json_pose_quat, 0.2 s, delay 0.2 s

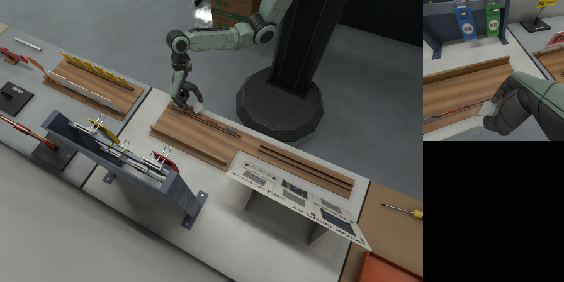R 559 -218 67, -11 57 -81, 75 -49 -44, 22, tips 20 28 148, 20 83 149, 8 55 76, -13 51 67. Base. Camera 972 217 997, -30 -28 -91, -53 85 -8
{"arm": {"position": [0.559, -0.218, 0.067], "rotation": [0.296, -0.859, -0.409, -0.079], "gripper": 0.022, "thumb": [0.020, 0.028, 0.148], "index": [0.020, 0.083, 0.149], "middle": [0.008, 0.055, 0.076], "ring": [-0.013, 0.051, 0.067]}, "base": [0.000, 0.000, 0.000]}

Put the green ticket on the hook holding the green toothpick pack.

{"arm": {"position": [0.565, -0.215, 0.069], "rotation": [0.251, -0.903, -0.346, 0.034], "gripper": 0.007, "thumb": [0.021, 0.037, 0.147], "index": [0.021, 0.071, 0.146], "middle": [0.008, 0.054, 0.076], "ring": [-0.013, 0.051, 0.068]}}
